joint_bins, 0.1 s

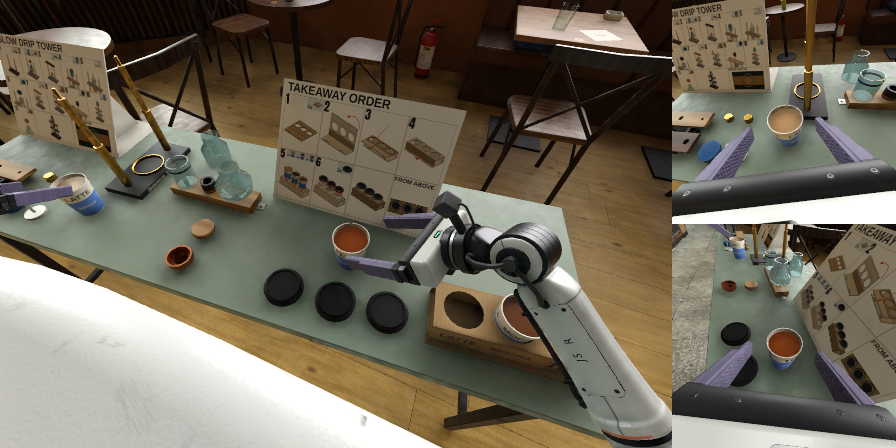R joints 30 18 -45 106 -126 65 -20, 454 84 127, 23 74 -63, 95 -30 -1, 112. L joints 28 102 -97 61 55 38 -120, 301 823 124, 77 25 -58, 31 -95 0, 110. Torso joints 374. Base. Head 23 52. Camera 140 29 576, 57 24 -78, 39 -92 0

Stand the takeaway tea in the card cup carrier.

128 122 124 119 124 123 126 224 128 127 128 127 128 128 129 220 128 128 128 128 128 128
